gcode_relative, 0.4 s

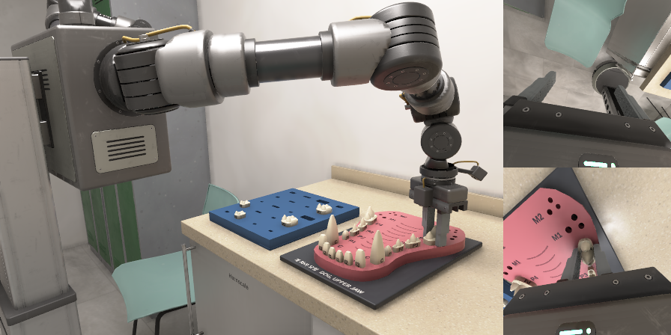R 548 -502 48, 0 0 -100, -38 -92 0, 25. L 413 457 268, 0 0 -100, 0 -100 0, 110. Base. Camera -233 -853 400, 62 75 -23, 76 -65 -5

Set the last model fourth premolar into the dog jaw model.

T1 G91 G1 X-0.1 Y0.4 Z2.9 A0.0 B0.0 C0.0 S35.0
